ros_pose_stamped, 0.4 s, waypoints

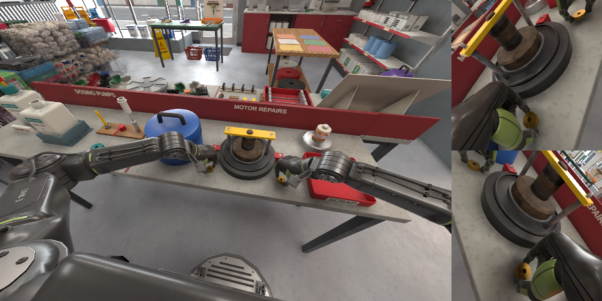R 448 -136 17, -1 0 -100, 81 59 -1, 16, tips 15 24 124, 15 66 126, 7 45 63, -10 43 56, -22 42 51. L 445 148 17, -1 0 -100, -82 57 0, 17, tips 15 -25 124, 15 -68 125, 7 -45 63, -10 -43 56, -22 -41 51. Base. Camera 100 15 522, 66 13 -74, 19 -98 0
right_pose: {position: {x: 0.4477, y: -0.1365, z: 0.0166}, orientation: {x: -0.455, y: -0.891, z: 0.002, w: 0.002}}
right_gripper: {position: 0.0159}
right_thumb: {thumb_x: 0.0153, thumb_y: 0.0242, thumb_z: 0.1244}
right_index: {index_x: 0.0150, index_y: 0.0656, index_z: 0.1257}
right_middle: {middle_x: 0.0067, middle_y: 0.0446, middle_z: 0.0629}
right_ring: {ring_x: -0.0100, ring_y: 0.0426, ring_z: 0.0558}
right_little: {little_x: -0.0219, little_y: 0.0420, little_z: 0.0510}
left_pose: {position: {x: 0.4448, y: 0.1477, z: 0.0168}, orientation: {x: 0.461, y: -0.887, z: 0.000, w: 0.003}}
left_gripper: {position: 0.0168}
left_thumb: {thumb_x: 0.0152, thumb_y: -0.0246, thumb_z: 0.1245}
left_index: {index_x: 0.0147, index_y: -0.0679, index_z: 0.1255}
left_middle: {middle_x: 0.0066, middle_y: -0.0449, middle_z: 0.0626}
left_ring: {ring_x: -0.0100, ring_y: -0.0431, ring_z: 0.0556}
left_little: {little_x: -0.0218, little_y: -0.0414, little_z: 0.0510}
base: {forward: 0.0000, left: 0.0000, turn_left: 0.000}

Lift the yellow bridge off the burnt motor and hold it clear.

right_pose: {position: {x: 0.4485, y: -0.1363, z: 0.0470}, orientation: {x: -0.452, y: -0.892, z: 0.002, w: 0.003}}
right_gripper: {position: 0.0308}
right_thumb: {thumb_x: 0.0152, thumb_y: 0.0149, thumb_z: 0.1244}
right_index: {index_x: 0.0151, index_y: 0.0777, index_z: 0.1256}
right_middle: {middle_x: 0.0067, middle_y: 0.0446, middle_z: 0.0689}
right_ring: {ring_x: -0.0100, ring_y: 0.0405, ring_z: 0.0634}
right_little: {little_x: -0.0207, little_y: 0.0395, little_z: 0.0574}
left_pose: {position: {x: 0.4458, y: 0.1455, z: 0.0445}, orientation: {x: 0.466, y: -0.885, z: 0.001, w: -0.001}}
left_gripper: {position: 0.0299}
left_thumb: {thumb_x: 0.0152, thumb_y: -0.0156, thumb_z: 0.1244}
left_index: {index_x: 0.0147, index_y: -0.0779, index_z: 0.1255}
left_middle: {middle_x: 0.0066, middle_y: -0.0445, middle_z: 0.0696}
left_ring: {ring_x: -0.0099, ring_y: -0.0406, ring_z: 0.0634}
left_little: {little_x: -0.0209, little_y: -0.0394, little_z: 0.0576}
base: {forward: 0.0001, left: 0.0000, turn_left: 0.000}
